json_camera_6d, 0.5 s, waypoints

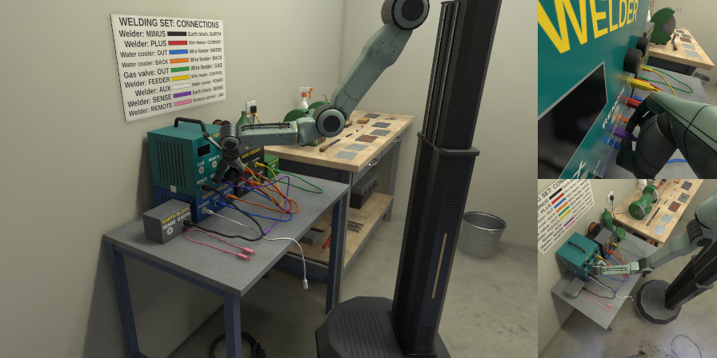R -191 18 1448, -45 81 36, 50 -11 86, 4, tips 23 39 129, 24 70 132, 8 54 75, -14 51 68. Base. Camera 1480, 0 -93 -37
{"arm": {"position": [-0.191, 0.018, 1.448], "rotation": [-0.739, -0.571, 0.357, 0.498, -0.107, 0.861], "gripper": 0.004, "thumb": [0.023, 0.039, 0.129], "index": [0.024, 0.070, 0.132], "middle": [0.008, 0.054, 0.075], "ring": [-0.014, 0.051, 0.068]}, "base": [0.000, 0.000, 0.000]}

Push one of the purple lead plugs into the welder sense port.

{"arm": {"position": [-0.190, 0.019, 1.448], "rotation": [-0.741, -0.568, 0.358, 0.499, -0.109, 0.860], "gripper": 0.016, "thumb": [0.022, 0.032, 0.129], "index": [0.023, 0.081, 0.129], "middle": [0.008, 0.052, 0.085], "ring": [-0.014, 0.050, 0.074]}, "base": [0.000, 0.000, 0.000]}
